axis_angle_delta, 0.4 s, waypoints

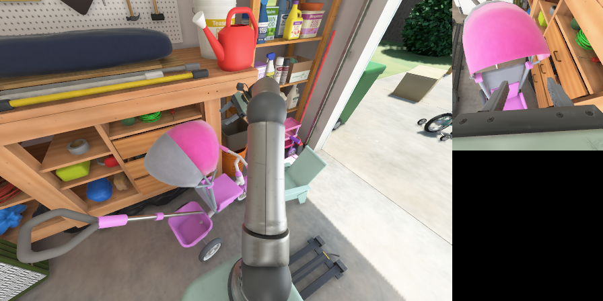R 634 -187 1084, 28 73 -62, 94 -10 31, 66. Camera 7 113 1507, 66 -32 -68, -44 -90 0

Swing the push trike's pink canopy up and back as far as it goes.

position: -0.9 -2.3 2.1; rotation: 0.63 0.67 0.38 0.1; gripper: 11.0
